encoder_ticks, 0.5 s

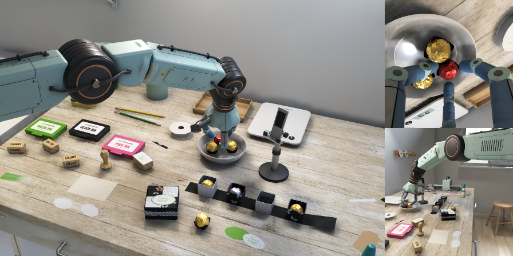R joints -9 73 31 20 58 -75, 705 191 38, 13 33 -93, 25 90 35, 37, tips 0 -26 147, 23 13 146, -23 13 147. Torso joints 260. Camera 243 -721 740, 32 77 -55, 93 -38 1
1950,2881,2398,2273,2712,1198,37,0,-26,147,23,13,146,-23,13,147,260

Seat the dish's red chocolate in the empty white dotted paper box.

1950,2888,2391,2273,2712,1199,31,0,-20,147,19,11,146,-18,10,147,260
